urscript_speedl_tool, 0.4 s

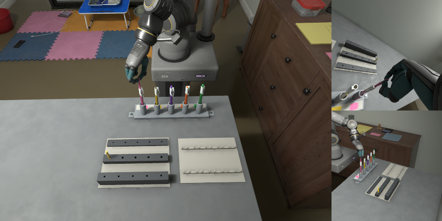R -93 430 453, -6 100 -7, -63 -10 -77, 0, tips 15 31 90, 16 46 91, 5 37 58. Base. Camera 602, -1 79 62, 100 2 0

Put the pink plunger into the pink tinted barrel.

speedl(in_tool([-0.005, -0.009, 0.059, 0.00, 0.00, 0.00]), a=5)
rq_move(255)
set_thumb([0.000, 0.000, 0.000])
set_index([0.000, 0.000, 0.000])
set_middle([0.000, 0.000, 0.000])
set_base([0.000, 0.000, 0.000])
